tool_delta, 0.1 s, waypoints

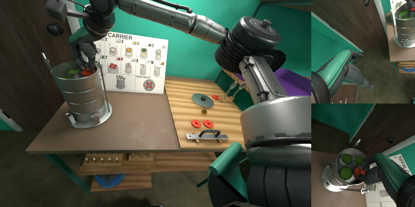R -209 194 371, 0 100 3, -90 -2 44, 14, tips 15 34 124, 24 61 125, 7 64 125, -10 42 58, -22 41 52. L -399 148 60, 0 100 0, 56 0 -83, 96, tips 15 12 123, 21 -106 124, 4 -106 125, -13 -107 122, -28 -104 102. Base. Head -35 29. Camera 395, 10 65 75, 99 -14 0

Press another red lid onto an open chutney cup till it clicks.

R499500484501500500504t500497500i500502500m500500500r500499505l501499505 L500500500 B500500500 E501500
